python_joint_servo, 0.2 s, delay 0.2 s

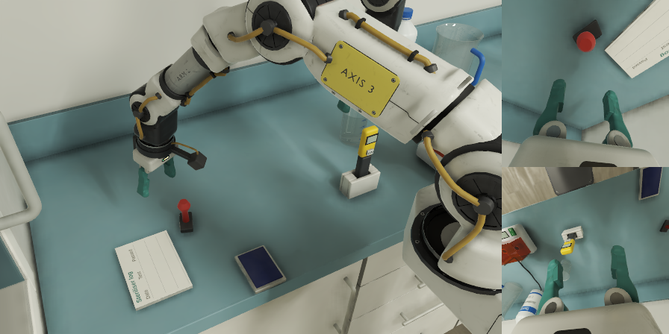R joints -40 25 -5 104 3 51 34, 397 63 273, 0 0 -100, 0 100 0, 72. L joints 22 64 -7 70 10 36 -6, 545 419 108, 15 8 -99, -44 90 0, 56. Torso joints 857. Camera -114 544 686, 68 -34 -65, -45 -89 0
right.servo_j([-0.694, 0.440, -0.087, 1.810, 0.048, 0.894, 0.585])
right.gripper.move(0.072)
left.servo_j([0.381, 1.121, -0.125, 1.229, 0.181, 0.627, -0.108])
left.gripper.move(0.056)
torso.move(0.857)

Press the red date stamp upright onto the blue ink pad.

right.servo_j([-0.694, 0.440, -0.087, 1.811, 0.048, 0.893, 0.585])
left.servo_j([0.373, 1.077, -0.125, 1.295, 0.182, 0.605, -0.108])
